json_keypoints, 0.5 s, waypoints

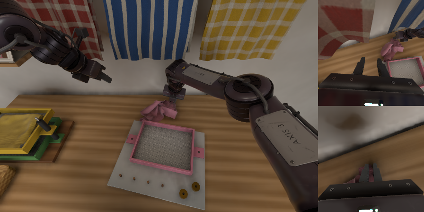R 714 -81 21, 34 -2 -94, -25 -97 -7, 11. L 575 211 275, 52 -24 -82, -42 -91 0, 35. Base. Head 0 47. Camera 137 1 594, 68 0 -73, 0 -100 0
{"right": {"points": [672.6, -78.1, 133.2, 717.6, -65.4, 21.6, 709.9, -95.7, 19.5]}, "left": {"points": [512.3, 239.8, 373.4, 563.4, 186.1, 275.2, 586.4, 236.2, 275.2]}, "base": [0.0, 0.0, 0.000], "head": [-0.001, 0.820]}

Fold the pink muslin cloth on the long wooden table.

{"right": {"points": [683.4, -59.9, 136.7, 720.4, -41.9, 21.9, 713.1, -85.7, 21.2]}, "left": {"points": [511.9, 241.0, 373.2, 563.2, 186.5, 275.4, 586.2, 236.6, 275.1]}, "base": [0.0, -0.2, 0.000], "head": [0.003, 0.826]}
